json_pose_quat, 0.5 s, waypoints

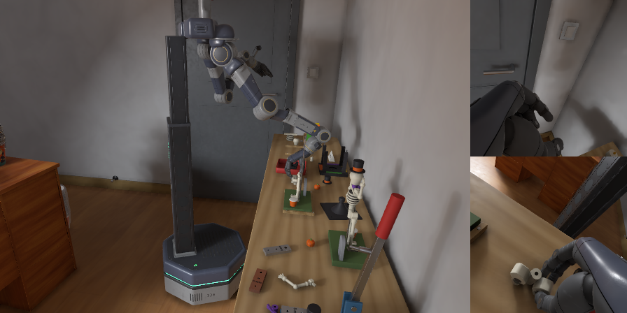R 399 -350 25, -5 -13 -99, -93 37 0, 17, tips 15 30 124, 24 62 125, 6 62 125, -10 40 66, -21 39 60. L 535 433 409, 66 -36 -65, -48 -88 1, 14, tips 15 -26 124, 15 -68 125, 7 -44 74, -10 -40 66, -22 -39 59. Base. Camera -216 -1655 648, 22 91 -35, 97 -23 1
{"right": {"position": [0.399, -0.350, 0.025], "rotation": [0.058, 0.560, -0.825, 0.040], "gripper": 0.017, "thumb": [0.015, 0.030, 0.124], "index": [0.024, 0.062, 0.125], "middle": [0.006, 0.062, 0.125], "ring": [-0.010, 0.040, 0.066], "little": [-0.021, 0.039, 0.060]}, "left": {"position": [0.535, 0.433, 0.409], "rotation": [0.105, 0.882, -0.221, 0.402], "gripper": 0.014, "thumb": [0.015, -0.026, 0.124], "index": [0.015, -0.068, 0.125], "middle": [0.007, -0.044, 0.074], "ring": [-0.010, -0.040, 0.066], "little": [-0.022, -0.039, 0.059]}, "base": [0.000, 0.000, 0.000]}

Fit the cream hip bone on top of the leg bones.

{"right": {"position": [0.399, -0.350, 0.047], "rotation": [0.056, 0.562, -0.824, 0.044], "gripper": 0.000, "thumb": [0.016, 0.043, 0.121], "index": [0.023, 0.057, 0.125], "middle": [0.006, 0.056, 0.124], "ring": [-0.010, 0.040, 0.063], "little": [-0.021, 0.039, 0.057]}, "left": {"gripper": 0.015, "thumb": [0.015, -0.027, 0.124], "index": [0.015, -0.068, 0.126], "middle": [0.007, -0.044, 0.073], "little": [-0.021, -0.039, 0.059]}}
